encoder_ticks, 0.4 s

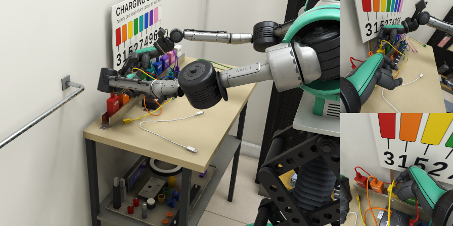R joints 52 24 -46 63 61 -41 28, 670 -85 107, 5 57 -82, 100 0 7, 0, tips 16 39 123, 16 59 125, 6 45 62, -10 43 56, -22 42 51. L joints 67 14 -67 33 124 -74 -32, 548 19 115, -59 -50 -64, -64 77 0, 15, tips 15 -26 124, 15 -68 125, 6 -43 74, -10 -40 66, -21 -39 59. Torso joints 308. Base. Camera 15 1126 744, 33 -80 -50, -91 -40 4
2645,2323,1521,2768,2742,1586,2368,0,16,39,123,16,59,125,6,45,62,-10,43,56,-22,42,51,2815,2208,1291,2419,3458,1201,1682,15,15,-26,124,15,-68,125,6,-43,74,-10,-40,66,-21,-39,59,308,0,0,2048

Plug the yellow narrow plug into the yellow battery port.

2641,2318,1517,2753,2744,1589,2359,0,17,76,101,25,16,96,6,45,62,-11,42,56,-22,42,51,2819,2198,1291,2400,3459,1196,1675,15,15,-26,124,15,-68,126,6,-43,74,-10,-40,66,-21,-39,59,308,0,0,2048
